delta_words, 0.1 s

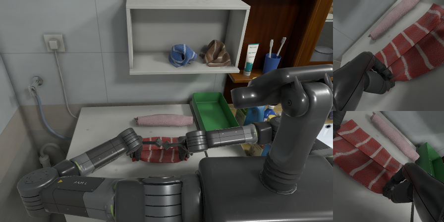R 89 769 754, -1 100 6, -15 -6 99, 0, tips 14 40 125, 19 48 125, 4 55 126, -12 47 121, -27 49 110. L -96 769 752, 0 100 5, 2 5 -100, 0, tips 14 -37 125, 19 -53 126, 4 -51 125, -13 -47 121, -28 -49 110. Base. Camera 786, 2 58 82, 100 -3 0

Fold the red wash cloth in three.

R right 1 away 1 tipaway 0t504525490i500489496m500492496r500500500l500500500 L left 1 down 1 tipnear 1 close 1t504473489i500516494m501506497r500500500l500500500 B500500500
